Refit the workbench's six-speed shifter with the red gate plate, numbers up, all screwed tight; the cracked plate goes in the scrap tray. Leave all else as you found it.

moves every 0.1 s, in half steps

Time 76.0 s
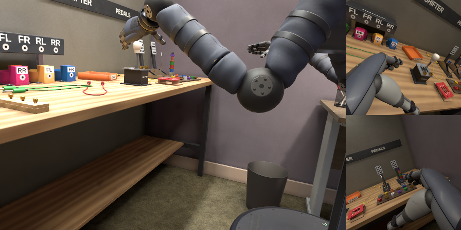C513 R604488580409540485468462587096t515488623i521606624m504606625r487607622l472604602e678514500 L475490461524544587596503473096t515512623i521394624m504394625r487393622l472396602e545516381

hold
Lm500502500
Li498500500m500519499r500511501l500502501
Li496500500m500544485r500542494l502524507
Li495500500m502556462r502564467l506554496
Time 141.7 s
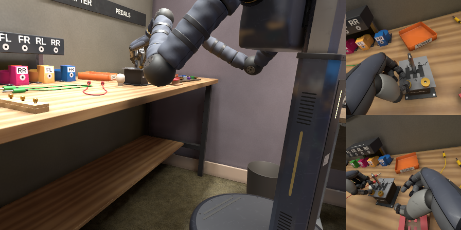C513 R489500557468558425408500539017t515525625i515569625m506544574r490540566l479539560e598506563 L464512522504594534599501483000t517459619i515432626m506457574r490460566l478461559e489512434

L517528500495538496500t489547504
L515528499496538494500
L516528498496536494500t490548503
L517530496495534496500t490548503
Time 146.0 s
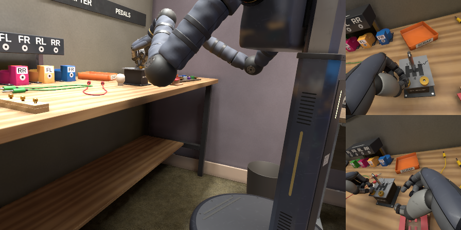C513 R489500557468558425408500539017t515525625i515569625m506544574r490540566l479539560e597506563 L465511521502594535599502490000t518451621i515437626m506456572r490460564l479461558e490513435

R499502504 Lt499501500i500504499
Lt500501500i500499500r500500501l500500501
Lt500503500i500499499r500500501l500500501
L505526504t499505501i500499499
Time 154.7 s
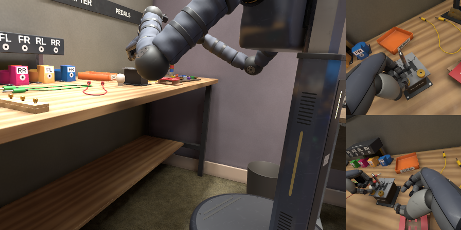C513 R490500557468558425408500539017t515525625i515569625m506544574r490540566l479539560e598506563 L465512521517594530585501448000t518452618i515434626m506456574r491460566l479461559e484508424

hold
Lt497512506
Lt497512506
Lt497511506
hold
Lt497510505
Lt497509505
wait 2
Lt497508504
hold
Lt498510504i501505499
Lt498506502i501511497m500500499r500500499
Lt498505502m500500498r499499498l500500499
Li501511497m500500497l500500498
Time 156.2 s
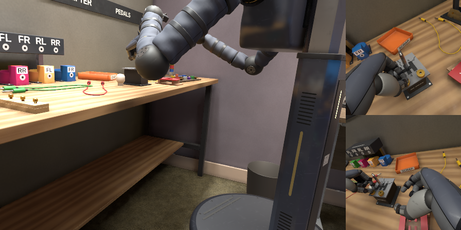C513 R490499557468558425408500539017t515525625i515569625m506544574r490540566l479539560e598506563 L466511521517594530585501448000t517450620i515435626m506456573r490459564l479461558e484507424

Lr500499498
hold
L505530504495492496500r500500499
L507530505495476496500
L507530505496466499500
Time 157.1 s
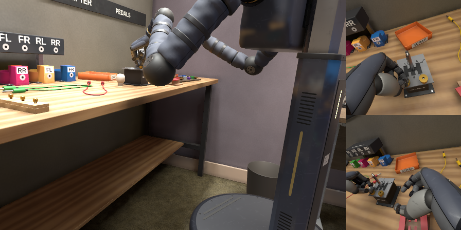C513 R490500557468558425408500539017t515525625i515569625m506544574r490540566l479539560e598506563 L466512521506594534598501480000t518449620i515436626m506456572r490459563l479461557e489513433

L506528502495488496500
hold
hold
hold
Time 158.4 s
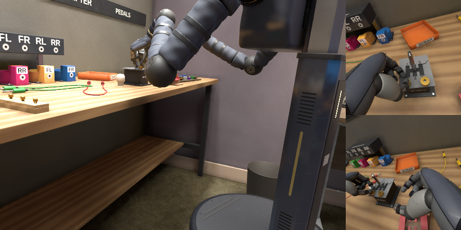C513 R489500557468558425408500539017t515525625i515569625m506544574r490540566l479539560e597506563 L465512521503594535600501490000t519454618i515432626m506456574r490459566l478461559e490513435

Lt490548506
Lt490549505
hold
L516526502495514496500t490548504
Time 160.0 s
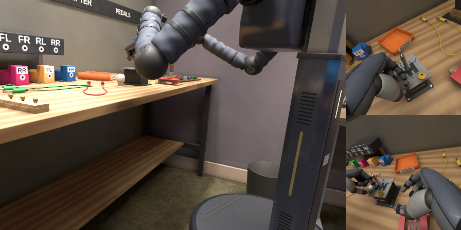C513 R489500557468558425408500539017t515525625i515569625m506544574r490540566l479539560e598506563 L464512522517594530586501449000t518456618i515437626m506456574r490459566l478461559e484507424

Lt497518506i501506500
L511524500t497513505i501510497m500500499
L510524502m500500498r500500499l501500499
Lt497513505r500500498
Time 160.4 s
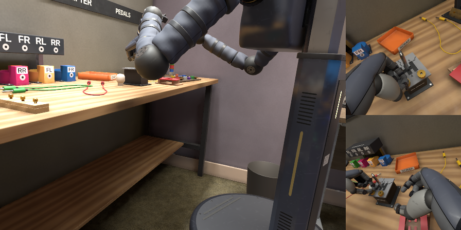C513 R489500557468558425408500539017t515525625i515569625m506544574r490540566l479539560e598506563 L465512521517594530586501449000t518454617i515438626m506456573r490459565l479461559e484507424

Lm500501498l500500498
Lm500501498r500500498
hold
L511524500497494497500
L513524501497478497500
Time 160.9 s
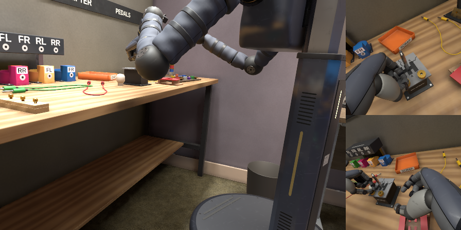C513 R489500557468558425408500539017t515525625i515569625m506544574r490540566l479539560e598506563 L465512521516594531588500453000t518454617i515437626m507457571r490460563l478461557e484508425

L513524501496466499500
L513524501496462499500
L513524501496462499500
L512522502497464497500
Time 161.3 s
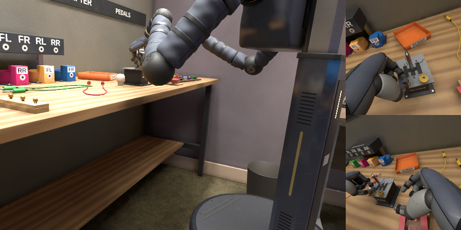C513 R489500557468558425408500539017t515525625i515569625m506544574r490540566l479539560e598506563 L465512521506594534598501481000t519454617i515437626m507457571r490460563l478461557e488511431

L512522502495474496500t497511505i502511497m500500499r500500499l501500499
Lt497510505i502512496
Lt497509505i502514496
hold
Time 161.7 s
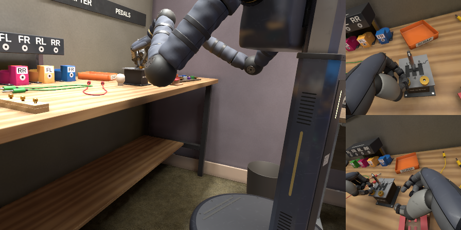C513 R489500557468558425408500539017t515525625i515569625m506544574r490540566l479539560e598506563 L465512521503594534599501490000t519453618i515437626m507457570r490460562l479461556e490513435

L509522504497502497500t497507504i502515495m500500499r500499499
Lt498504502i501507498
Lt500501500i501500500m500500501r500500501
Lt500502500i500499500m500500501r500501501
Lt500505501i500499499
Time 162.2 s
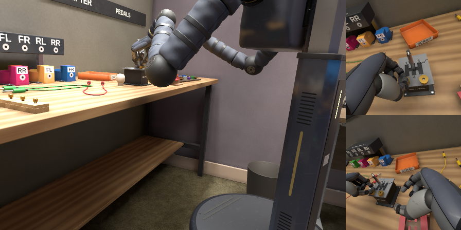C513 R490500557468558425408500539017t515525625i515569625m506544574r490540566l479539560e598506563 L466513521503594534599500490000t519451615i515433626m507457571r490459563l479461556e490513435

Lt500507502i500499499
Lt499508503
Lt499509505
L502514501t499511506
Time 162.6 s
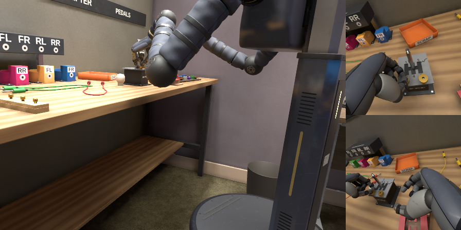C513 R489500557468558425408500539017t515525625i515569625m506544574r490540566l479539560e598506563 L466513521504594534599500489000t520450614i515432626m507457571r490460563l479461556e490513435

Lt499512507
Lt498514507
L503516503498512499500t498515507
L503516503498528499500t497516507
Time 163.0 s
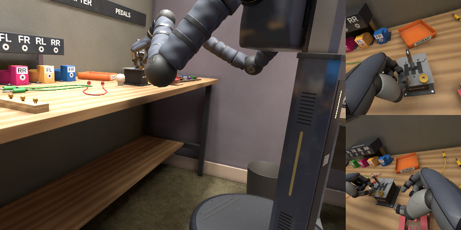C513 R489500557468558425408500539017t515525625i515569625m506544574r490540566l479539560e598506563 L466513521505594534599501484000t520451614i515432626m507457571r490460563l479461556e490513434

L503516503497538497500t498517508e483486461
L501516503497540497500t498518508
L503516503499542497500
L505518504499542497500t498517507
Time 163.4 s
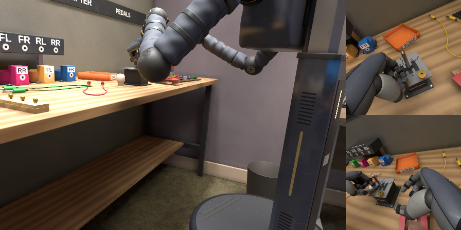C513 R489500557468558425408500539017t515525625i515569625m506544574r490540566l479539560e598506563 L465513521515594531590500456000t519452615i515432625m507457571r490460563l479461556e486509426

L505518504497530497500
L506518502497514497500t499518507
L507518503
hold
Lt498520508i500501500m500500503r500500502l500500502
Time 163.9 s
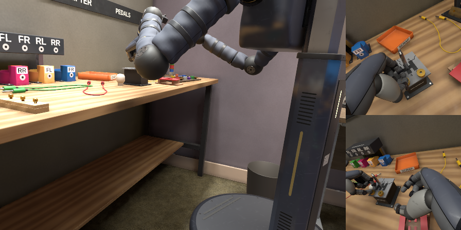C513 R489500557468558425408500539017t515525625i515569625m506544574r490540566l479539560e598506563 L465513521518594529586500448000t519453615i515432625m507457571r490460563l479461556e484507424

Lt496524510i500505500r500500503l500500503
Lt496521509
Lt496520509i500505500
Lt497519508i500501500
Lt497512506i501508498r500500499
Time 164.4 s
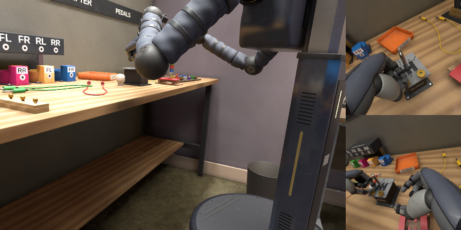C513 R489500557468558425408500539017t515525625i515569625m506544574r490540566l479539560e598506563 L465512521517594529586500448000t518453617i515436626m507457574r490460566l479461559e484507424

Lm500500499l500500499
Lm500500498r500500498l500500498
hold
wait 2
L510522502496492499500
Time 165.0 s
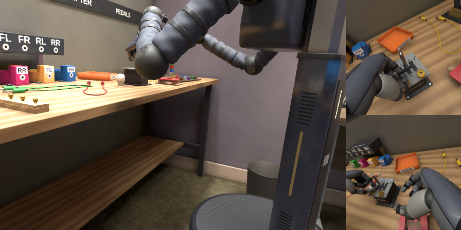C513 R489500557468558425408500539017t515525625i515569625m506544574r490540566l479539560e598506563 L465512521517594530586500449000t519453617i515436626m507457572r490460564l479461557e484507424

L510522502496478499500
L510522502497468497500
L510524502497464497500
L510522502496462499500
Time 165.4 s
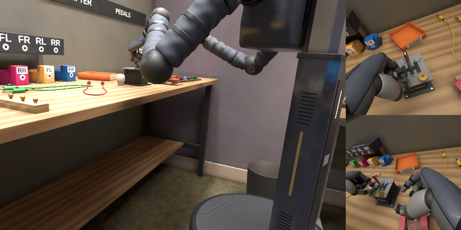C513 R489500557468558425408500539017t515525625i515569625m506544574r490540566l479539560e598506563 L465512521509594534596500473000t519453617i515436626m507457572r490460564l479461557e487510429

L512522502496462499500
L510522502497472497500
hold
hold
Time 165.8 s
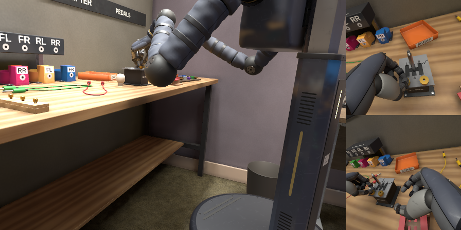C513 R489500557468558425408500539017t515525625i515569625m506544574r490540566l479539560e598506563 L466512521503594535599500490000t519452617i516436626m507457572r490460564l479461557e490513435

L507522503t498509504i501506498m500500499
Lt499503501i500502499m500500499
Lt500501500i500499500m500500501
Lt500503501i500498500m500500501
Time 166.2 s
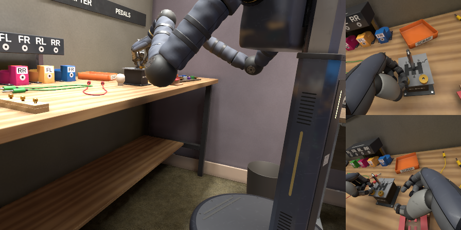C513 R490500557468558425408500539017t515525625i515569625m506544574r490540566l479539560e598506563 L466513521504594534599500489000t520450615i515433626m507457572r490460564l479461557e490513435

Lt499506502i500498500
hold
Lt499508504
Lt499509505i500501500
R497502501 Lt498510506
Lt498511507
R499502502 L501516503496504499500t498513507
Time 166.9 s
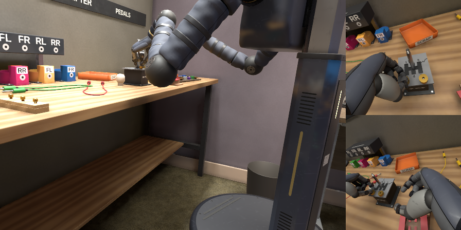C513 R489500557468558425408500539017t515525625i515569625m506544574r490540566l479539560e598506563 L466513521504594534599500489000t520450615i515431626m507456572r490460564l479461557e490513435

L501516503496520499500t498514507
L501518503497534497500t497515507
L501518503499540497500t497516507e482486459
L501518503499542497500e482482459
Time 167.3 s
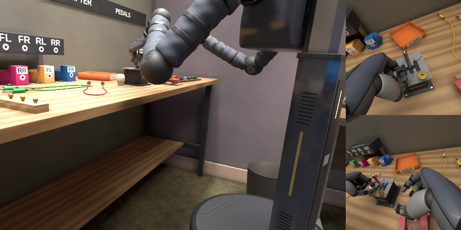C513 R489500557468558425408500539017t515525625i515569625m506544574r490540566l479539560e598506563 L466513521511594532594500466000t520451615i515431626m507456572r490460564l479461557e487511429

L500518504497542497500
L502518505497536497500
L503518503499522497500t498515507
hold
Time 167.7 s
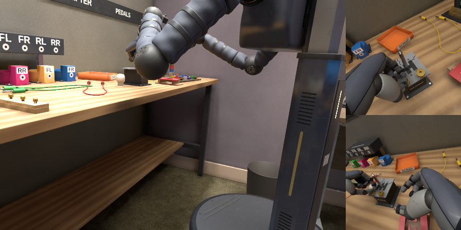C513 R489500557468558425408500539017t515525625i515569625m506544574r490540566l479539560e598506563 L465513521518594529586500448000t519452615i516432626m507456572r490460564l479461557e484507424

Lt499515506
hold
L507518503t499516506i500498500
L507510503t499516506
L507502503
L507496503
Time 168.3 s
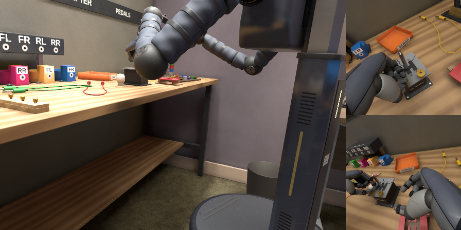C513 R489500557468558425408500539017t515525625i515569625m506544574r490540566l479539560e598506563 L465513522518594529586499448000t518454616i516430626m507456572r490460564l479461557e484507424

L508494501t500515506
R501498498 L505498498
Lt500503502r500500501l500500501
Lt498502502i500501500m500500501
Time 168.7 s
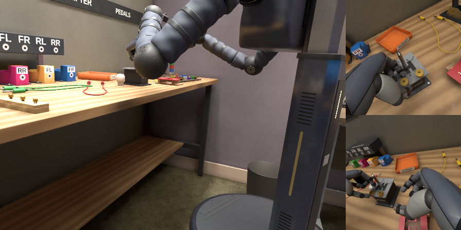C513 R489500557468557425408500539017t515525625i515569625m506544574r490540566l479539560e598506563 L466512522519594528585499448010t518469622i516430626m507456572r490460564l478461557e483507425

Lt498504502m499500502r500500502l500500502
Lt497505502
L494502498499500502500t498505501
L490504498501498503500
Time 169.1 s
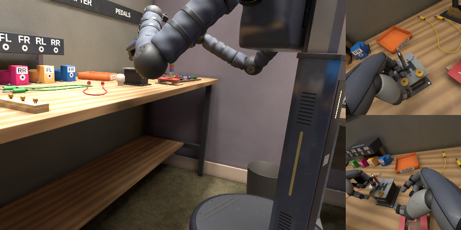C513 R489500557468557425408500539017t515525625i515569625m506544574r490540566l479539560e598506563 L466512521518594528585499447014t516473624i516430626m506457574r490460566l478461559e483507424

L494508500i499500499
L497510501
hold
L502502501t500501500
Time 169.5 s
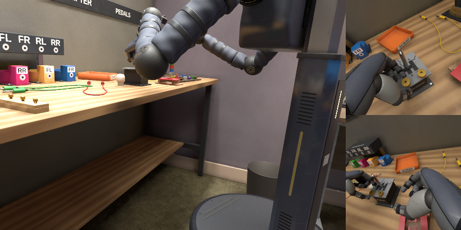C513 R489500557468557425408500539017t515525625i515569625m506544574r490540566l479539560e598506563 L465513521518594529586500448016t515475624i515431625m506456574r490460566l478461559e484507424

hold
hold
Lt500496500i500504500
hold
hold
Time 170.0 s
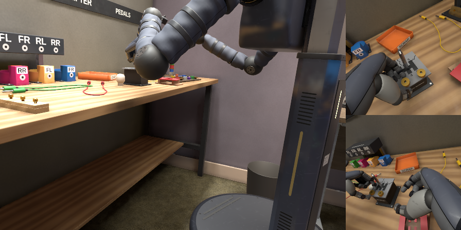C513 R489500557468557425408500539017t515525625i515569625m506544574r490540566l479539560e598506563 L465513521518594529586500448014t515474624i515432625m506457574r490460566l478461559e484507424

Lt500497500i500504500
Lt500497500i500504500
Li500504500
Lt500497500i500499500
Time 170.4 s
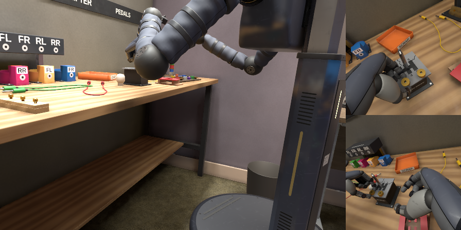C513 R489500557468557425408500539017t515525625i515569625m506544574r490540566l479539560e598506563 L465513522517594529586500448008t515469624i515436626m506457574r490460566l478461559e484507424

L500500500i500499500
R502500501 Lt500501500i500502499
Lt500492498i501512497m500500499r500500499l501500499
Lt502480493i504523492m500500497r500500497l501500497
hold
R500500500 Lt502480493m500500497r500500497
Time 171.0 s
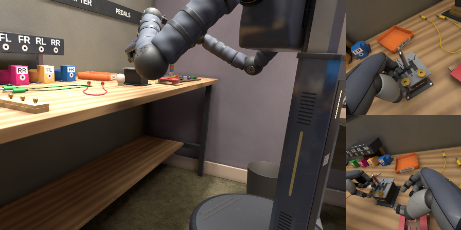C513 R489500557468557425408500539017t515525625i515569625m506544574r490540566l479539560e598506563 L465514522518594529586500448005t515468624i517439625m506456572r490460564l479461558e484507424

Lt502479492i502521492m500500497r500500497l500500498
Lt503478492i502522491m500500497l500500498
Lt503477491i502523490m500500497r500499497l500500498
L500500500500498500500t504476491i503524490m500500497l500499498
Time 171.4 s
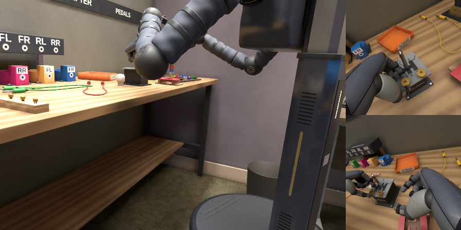C513 R489500557468557425408500539017t515525625i515569625m506544574r490540566l479539560e598506563 L465513521518594529586500448004t514467624i518439625m506456568r491460560l479461555e484507424

L502500501500482500500t505475490i502525489m500500497
L503500499500468500500t505474489r499499498
L504500500500462500500t504473488i505526488m500499498l500499499
L504500501500466500500t505472488i504528487
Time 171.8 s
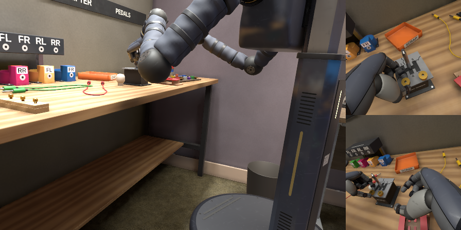C513 R489500557468558425408500539017t515525625i515569625m506544574r490540566l479539560e598506563 L465514521512594532594500466004t515467623i518439625m506456565r490459558l478459553e487510428

L502500501500480500500
Lt506471487i505529486m500500499r500499499l500499499
L502500501t505469486i506530485
hold
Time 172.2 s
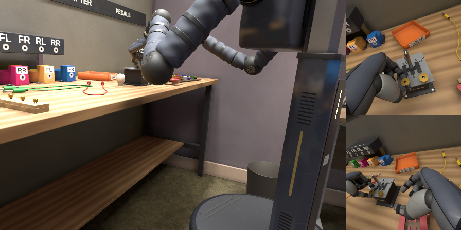C513 R489500557468558425408500539017t515525625i515569625m506544574r490540566l479539560e598506563 L465513522509594533597500475004t516467624i516439625m506455564r490458557l478458552e488511430

L502500501500496500500
L502500501500482500500m500499499r500499499l500500499
L502500501500468500500
L504500501500462500500
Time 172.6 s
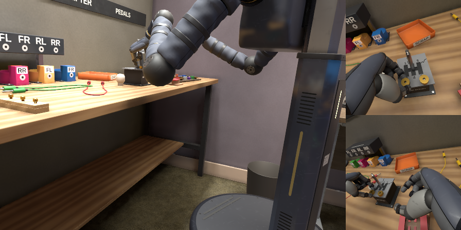C513 R489500557468558425408500539017t515525625i515569625m506544574r490540566l479539560e598506563 L465513522506594534599500484005t515467624i516439625m506455563r490457557l478458551e489512434

L504500501499464502500
L502500501499478502500
hold
hold
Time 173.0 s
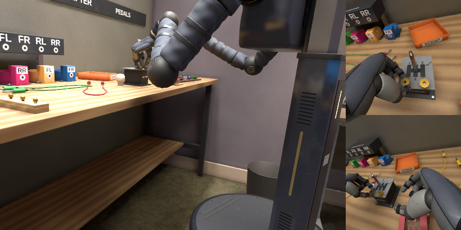C513 R489500557468558425408500539017t515525625i515569625m506544574r490540566l479539560e598506563 L465513522498594534600501505005t515467624i516439625m506455563r490457556l478458551e492514439

L500498500t504477491i504522491
L499496502t501493498i501507498
L499496513t500501500i499499500e493494512
L503496527t500502500i499498500e493494523
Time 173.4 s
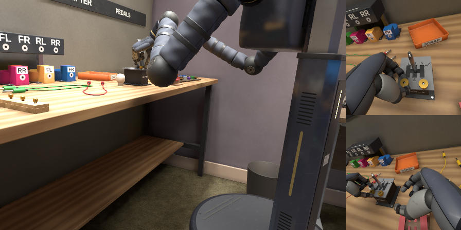C513 R489500557468558425408500539017t515525625i515569625m506544574r490540566l479539560e598506563 L465513523498594534600501505007t513469624i516437625m506455563r490457556l478458551e491513440

L516498525t502503500i500497500
L526500510t501504500m500500501r500500501l500500501
L514498486i499498500m500502504r500502503l501502503
R499498497 L493500467i499499500m500503506l501503504
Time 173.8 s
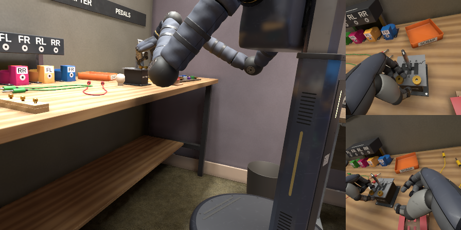C513 R489500557468557425408500539017t515525625i515569625m506544574r490540566l479539560e598506563 L468513524498594534600501504012t515472624i516433626m506456565r490458558l478459553e492514443

L497502458m500501507r500501502l501502505
L508502458499500497500m500500505r500500502
L482500474t500500501m500500502r500500502
L451498494i500506499m500500501
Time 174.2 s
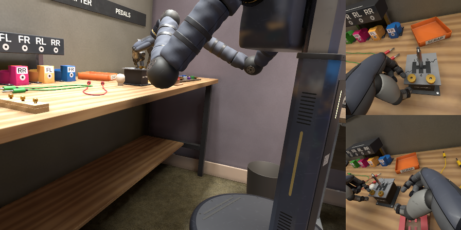C513 R489500557468557425408500539017t515525625i515569625m506544574r490540566l479539560e597506563 L465513517498594534600500505012t515472624i515434625m506457571r490459561l478461557e491514436

L466502515i500502500m500500502r500500502l500500502
R499502502 L499502532i499500500r500500502
R502500501 L500498539i500499500m500500502
L493500540t507498500r500500502l501500501e493492529
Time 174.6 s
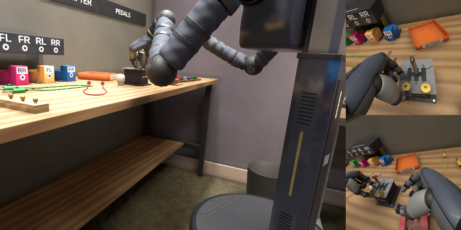C513 R490500557468558425408500539017t515525625i515569625m506544574r490540566l479539560e597506563 L462513523499594534600500504017t511478625i515434625m506457573r490459563l478461559e490513440

L518502526t508494499r500500502
L549502506t505494499
L536498484t501498500m500499501r500501501
L503498469t499500500r500501501
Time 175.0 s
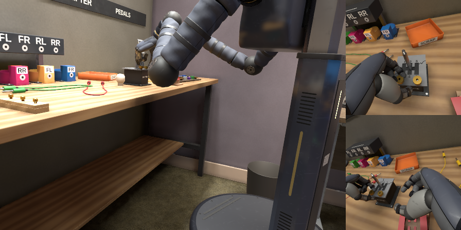C513 R489500557468557425408500539017t515525625i515569625m506544574r490540566l479539560e598506563 L468513525498594534600500504011t517471624i516433625m506457573r490459565l479461559e492514443

L498502461t498501500
L508500458i499505499r500500501
R501498496 L483500472i500507499
L451498494i500506499
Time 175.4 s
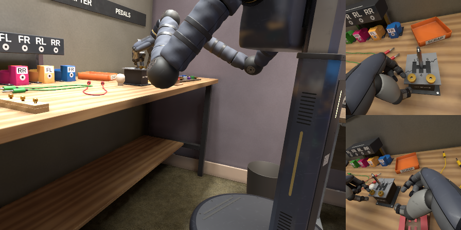C513 R489500557468558425408500539017t515525625i515569625m506544574r490540566l479539560e597506563 L465513517498594534600500505012t515472624i515434625m506456574r490460566l479461559e492514436

L466500517i500501500
L497502531
L500500539e494494532
L493502540t506498500i500499500
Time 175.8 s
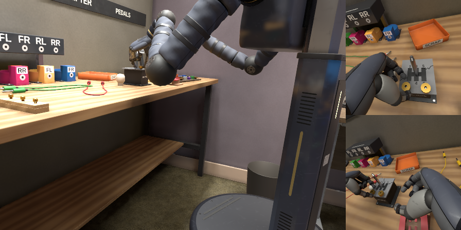C513 R490500557468558425408500539017t515525625i515569625m506544574r490540566l479539560e598506563 L462513523499594534600500504018t512478625i515435625m506456574r490460566l479461559e490513440

L518502526t507494500
L549500506t504493500
L536498484t501498500
L503498469t499500500
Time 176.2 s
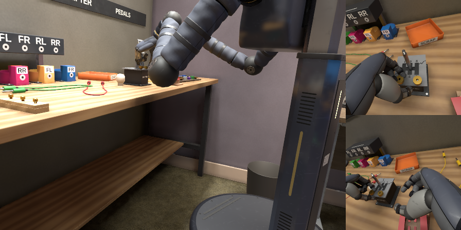C513 R489500557468557425408500539017t515525625i515569625m506544574r490540566l479539560e598506563 L468513524498594534600500504013t517471625i516431626m506456574r490460566l479461559e492514443

L498502461t498501500
L507502460i499505499
L482500474i500507499
L452498492i500506499
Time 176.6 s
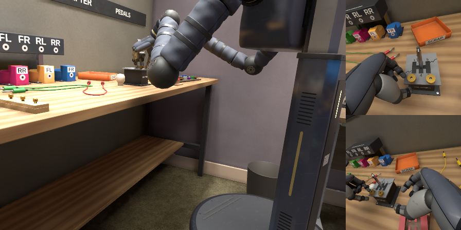C513 R489500557468558425408500539017t515525625i515569625m506544574r490540566l479539560e598506563 L466513517498594534600500505012t515472625i515433625m506456574r490460566l479461559e492514436

L466500515i500502500
L499500532i500499500e493494529
L502500539
L493502540t506498500
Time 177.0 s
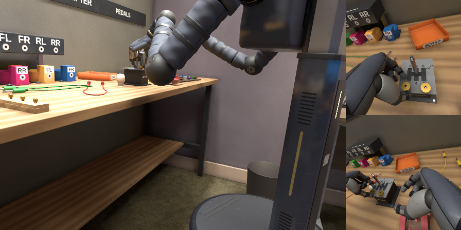C513 R489500557468558425408500539017t515525625i515569625m506544574r490540566l479539560e598506563 L462513523499594534600500504017t512478625i515434625m506456574r490460566l479461559e490512440

L518502526t507495499
L549500506t504494499
L535498486t501498500
L503498469t499500500
